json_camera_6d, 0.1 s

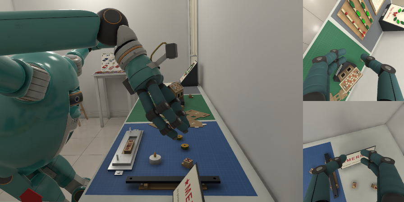R 53 44 403, 57 81 -12, -38 14 -91, 33, tips 0 -26 145, 12 25 147, -12 25 147. L -36 -204 1421, 50 66 56, 68 -70 21, 34, tips 0 26 145, 12 -25 147, -12 -25 147. Base. Camera 379, -6 -96 -26
{"right": {"position": [0.053, 0.044, 0.403], "rotation": [0.725, -0.567, -0.390, -0.383, 0.138, -0.913], "gripper": 0.033, "thumb": [0.000, -0.026, 0.145], "index": [0.012, 0.025, 0.147], "middle": [-0.012, 0.025, 0.147]}, "left": {"position": [-0.036, -0.204, 1.421], "rotation": [-0.528, -0.275, 0.803, 0.685, -0.697, 0.211], "gripper": 0.034, "thumb": [0.000, 0.026, 0.145], "index": [0.012, -0.025, 0.147], "middle": [-0.012, -0.025, 0.147]}, "base": [0.000, 0.000, 0.000]}

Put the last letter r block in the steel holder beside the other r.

{"right": {"position": [0.053, 0.044, 0.403], "rotation": [0.726, -0.566, -0.390, -0.383, 0.139, -0.914], "gripper": 0.034, "thumb": [0.000, -0.026, 0.145], "index": [0.012, 0.025, 0.146], "middle": [-0.012, 0.025, 0.146]}, "left": {"position": [-0.033, -0.219, 1.450], "rotation": [-0.551, -0.254, 0.795, 0.657, -0.719, 0.226], "gripper": 0.035, "thumb": [0.000, 0.026, 0.145], "index": [0.012, -0.025, 0.147], "middle": [-0.012, -0.025, 0.147]}, "base": [0.000, 0.000, 0.000]}
